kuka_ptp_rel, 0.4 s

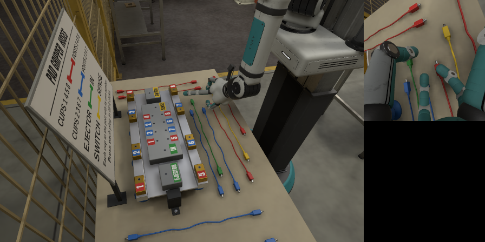R joints -37 46 128 -62 49 -6, 389 43 66, 17 -71 -69, -16 67 -73, 44, tips 0 -29 147, 113 -37 129, 18 24 147, -18 24 147, -113 -37 129. Torso joints 806. Base. Camera 678 719 668, -16 -67 -73, -97 23 1

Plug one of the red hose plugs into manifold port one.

PTP_REL {A1 0.82, A2 1.29, A3 -3.65, A4 7.64, A5 2.79, A6 -1.85}
GRIP(36.3)
SET_thumb({thumb_x 0.0, thumb_y 1.5, thumb_z -0.5})
SET_middle({middle_x -0.8, middle_y -1.1, middle_z -0.5})
SET_ring({ring_x 0.8, ring_y -1.1, ring_z -0.5})
